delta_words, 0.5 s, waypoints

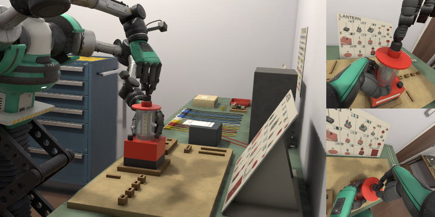R -37 175 1212, -7 99 12, 55 14 -82, 7, tips 12 31 124, 15 62 126, 7 44 74, -10 40 66, -21 39 59. L -37 320 1227, -14 67 -73, -96 9 26, 34, tips 24 -13 124, 16 -81 125, 6 -43 72, -10 -41 64, -21 -39 58. Base. Camera 438, 1 19 98, 100 -4 0

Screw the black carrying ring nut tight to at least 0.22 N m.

R right 0 cw 21 close 7t521509497i498498499m500500500r500500500l500500500 L down 7 away 1 tipaway 1 close 1t491500500i499501500m500500500r500500500l500500500 B500500500
